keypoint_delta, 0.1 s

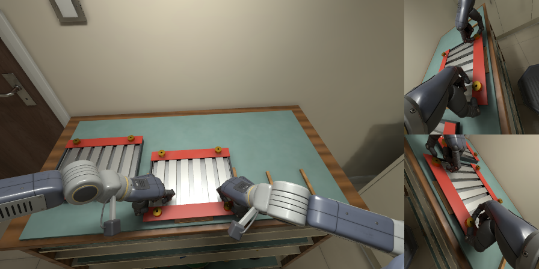R 82 562 246, 0 100 1, -59 -1 81, 6, tips 19 33 106, 19 61 107, 6 45 63, -10 42 56, -22 42 51. L -136 561 244, -1 100 -1, -88 -1 -47, 24, tips 16 -20 106, 17 -74 107, 6 -43 74, -10 -40 66, -21 -39 58. Base. Camera 1456, 0 72 69, 100 0 0

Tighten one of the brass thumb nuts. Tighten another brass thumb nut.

R498499499497500504503501495t500514491i502485491m500500500r500500500l501499501 L500500500504500502496500498t500499500i500501500m500500500r500500499l500500502 B500500500
